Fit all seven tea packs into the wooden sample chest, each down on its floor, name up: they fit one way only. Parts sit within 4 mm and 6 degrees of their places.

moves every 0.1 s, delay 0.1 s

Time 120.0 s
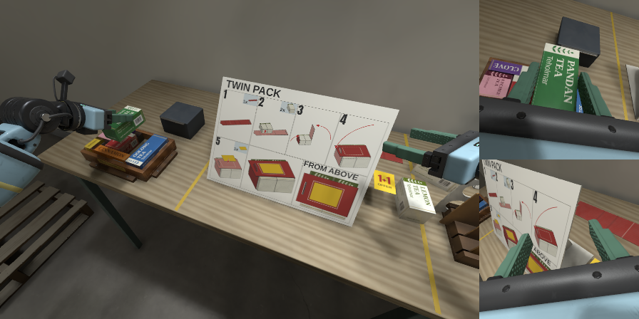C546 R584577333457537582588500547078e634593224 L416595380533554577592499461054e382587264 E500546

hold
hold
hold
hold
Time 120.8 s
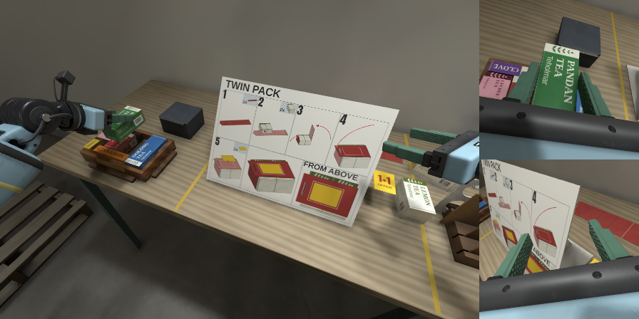C546 R584577333457537582588500547078e634593224 L415597380533554577592500461054e382587264 E500546

L498519500
L499510499
hold
L500500500
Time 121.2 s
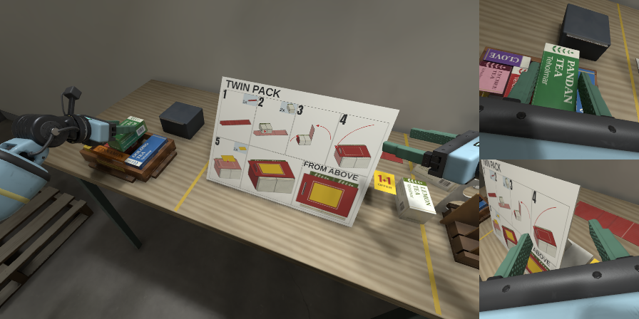C546 R584577333457537582588500547078e634593224 L415605380533554577592499461054e382590262 E500546

hold
hold
L500499500
hold
L500498500
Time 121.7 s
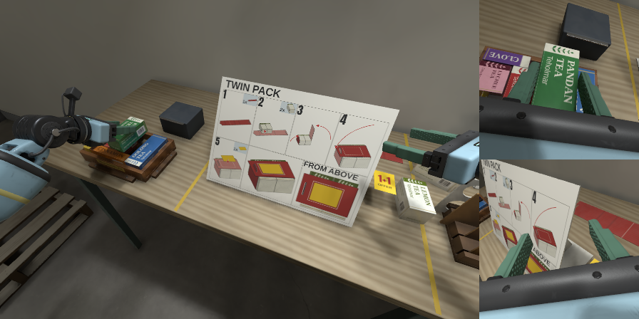C546 R584577333457537582588500547078e634593224 L415605380533554577592499461054e382590262 E500546

hold
hold
hold
L502500503502499504500
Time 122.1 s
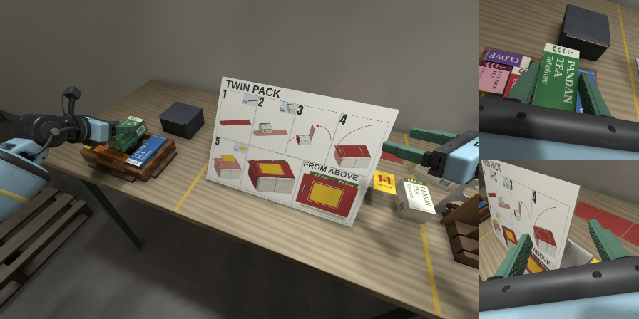C546 R584577333457537582588500547078e634593224 L415605380533554577592499461054e382590262 E500546

L505500505503499507500
L507500506504499509500
L506502506504499509500
L505507505503500507500
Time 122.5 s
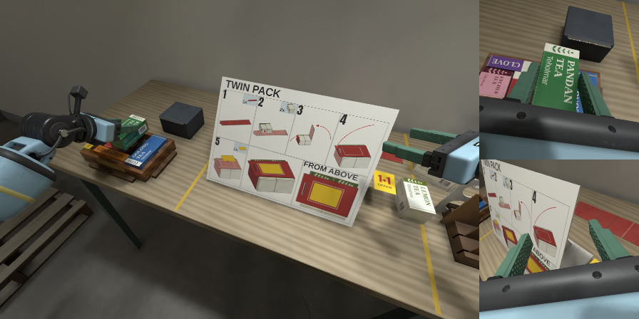C546 R584577333457537582588500547078e634593224 L416605382527554580592509462054e383590264 E500546

L503510503501500504500
L501510501500500502500
L500508500
L499506500
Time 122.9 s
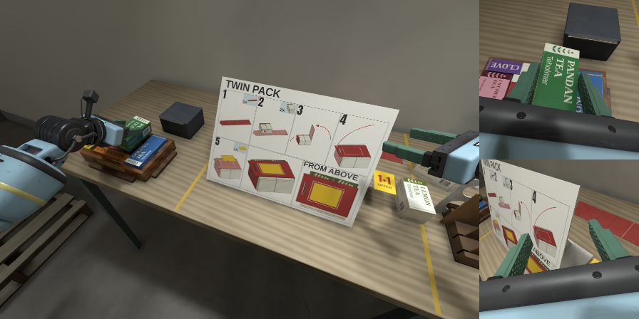C546 R584577333457537582588500547078e634593224 L418608383523553581591517463054e385592264 E500546

L500505499
L502503495
L503501491
L501500493
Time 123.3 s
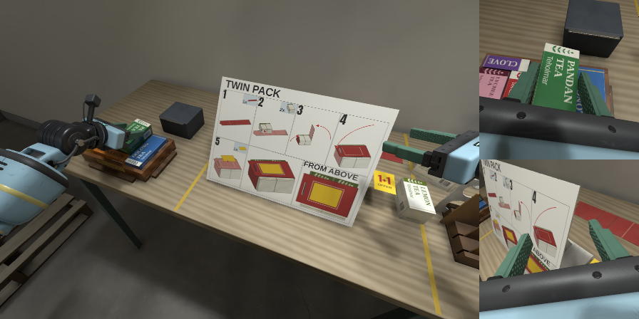C546 R584577333457537582588500547078e634593224 L418611382523554581591517463054e385593263 E500546

L500502497500500499500
L498507500498500496500
L496510501496500492500
L495512501496500490500
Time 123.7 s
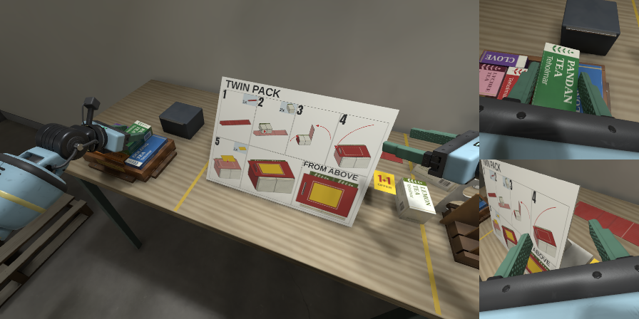C546 R584577333457537582588500547078e634593224 L418612381525553581592514463054e385593262 E500546

L495511501496500491500
L497507500497500494500
hold
hold
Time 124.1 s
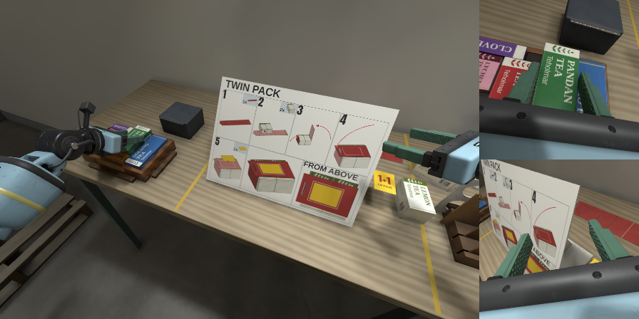C546 R584577333457537582588500547078e634593224 L417616382531554578593501462054e385594262 E500546

L499506499
L499511500499499500500
L499511500
L499505499500499500508
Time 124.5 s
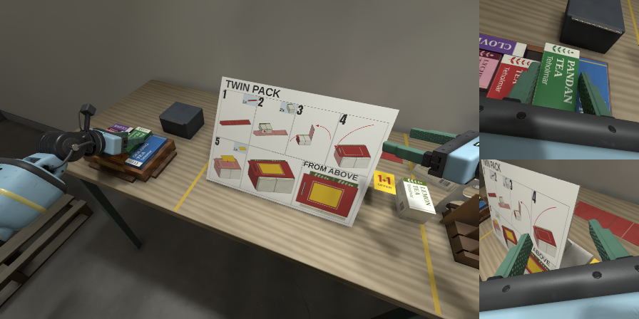C546 R584577333457537582588500547078e634593224 L417618382531554578593501462054e386594262 E500546

hold
hold
L500501500499500500500
L500499500
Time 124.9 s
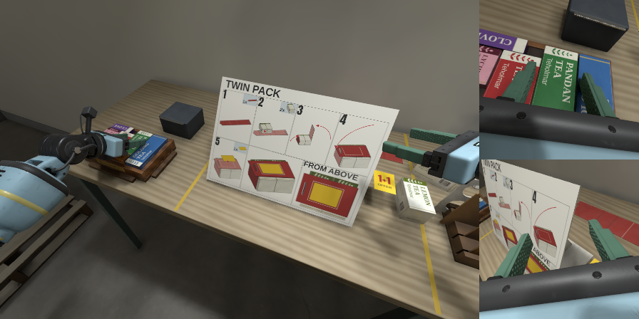C546 R584577333457537582588500547078e634593224 L416619382531554579593501463062e386595262 E500546

L499490498
L498479495500500500508
L496470488
L493467482500500500517
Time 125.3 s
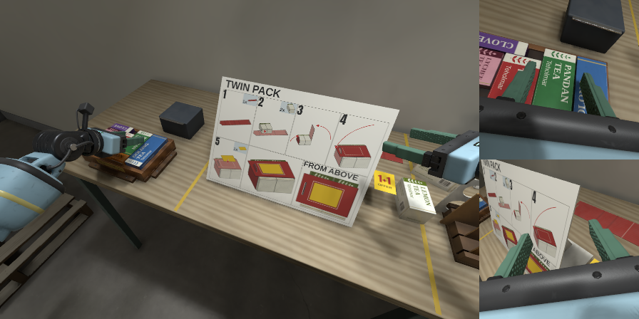C546 R584577333457537582588500547078e634593224 L416613380531554578593500463070e383592260 E500546

L490466474
L488466469500501500506
L488469469
L490473472
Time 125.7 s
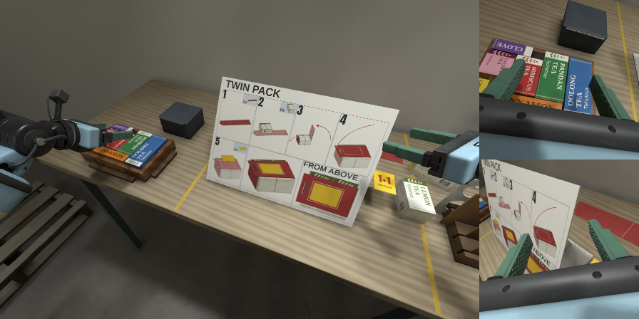C546 R584577333456537582588500547078e634593224 L412600370531554578593501463090e375588254 E500546

L492480477
L494486484
L497493492
L499497498
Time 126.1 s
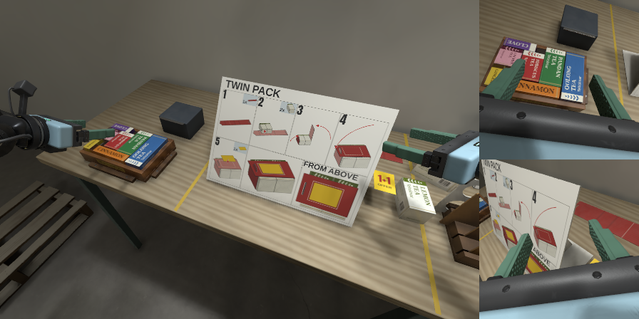C546 R584577333456537582588500547078e634593224 L408591360531554578593500463090e367582246 E500546

hold
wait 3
L500501500
hold
hold
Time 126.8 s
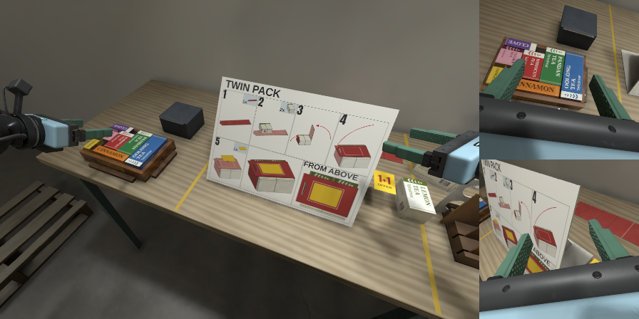C546 R584577333457537582588500547078e634593224 L408591359531554578593500463090e367582245 E500546

L499500500
hold
hold
hold
hold
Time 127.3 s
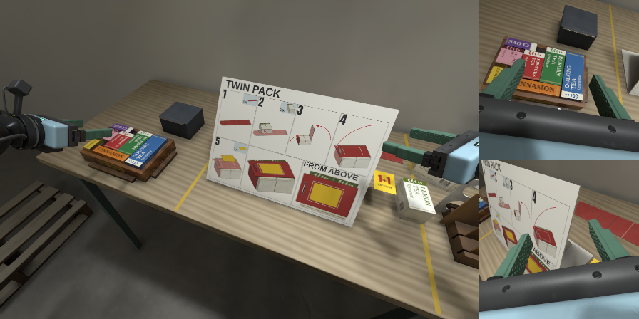C546 R584577333457537582588500547078e634593224 L407591359531554578593500463090e367581245 E500546

hold
hold
hold
hold
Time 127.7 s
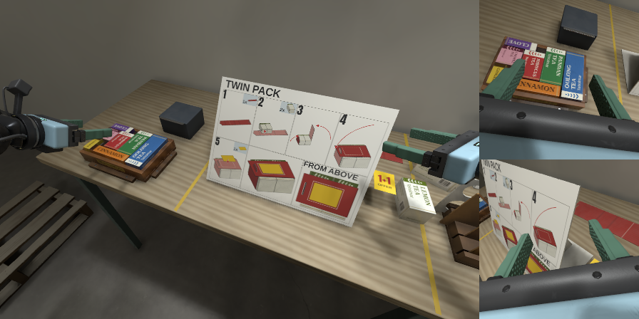C546 R584577333457537582588500547078e634593224 L407591359531554578593500463090e367581245 E500546

hold
hold
hold
hold
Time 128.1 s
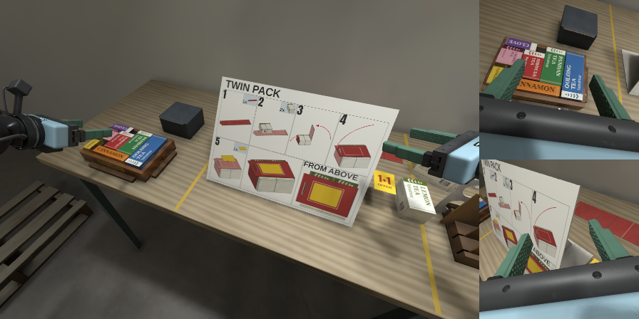C546 R584577333457537582588500547078e634593224 L407591359531554578593500463090e367581245 E500546

done
